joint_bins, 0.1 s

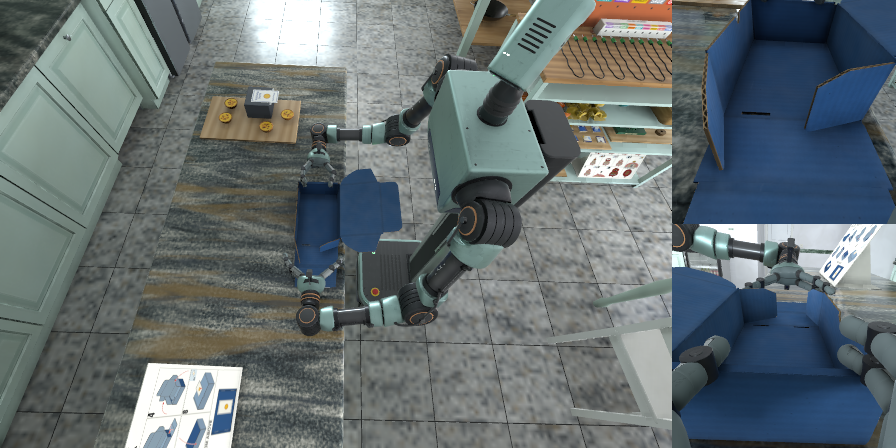R joints 11 14 71 101 -95 -13, 462 -110 967, -2 100 -3, 99 2 10, 78, tips 0 -48 145, 12 47 147, -12 47 147. L joints 11 21 72 94 -94 -7, 466 171 930, 2 -96 -27, -100 -2 0, 126, tips 0 96 131, 12 -94 133, -12 -94 134. Torso joints 793. Base. Camera 411 538 1910, -2 -45 -89, -100 -2 3

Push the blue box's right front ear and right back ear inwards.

128 128 128 128 128 128 158 128 128 128 128 128 128 128 128 128 127 128 130 128 128 128 255 128 124 131 128 132 131 128 132 131 128 128 128 128
